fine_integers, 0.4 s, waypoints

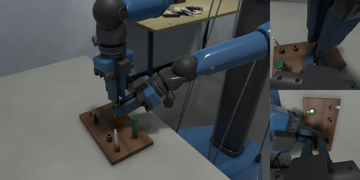R 547 -16 123, 0 0 -100, 99 16 0, 20. L 546 -15 69, 78 -38 -50, -44 -90 0, 13. Base. Camera 806 441 473, -48 -69 -54, -81 59 -3
54728,-1594,12349,20361,23897,-48,1978,54637,-1540,6881,24731,-5777,14293,1325,0,0,0

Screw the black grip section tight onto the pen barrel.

54761,-1588,12371,11813,29087,-38,0,54648,-1539,6852,24735,-5781,14289,44,-8,-1,0
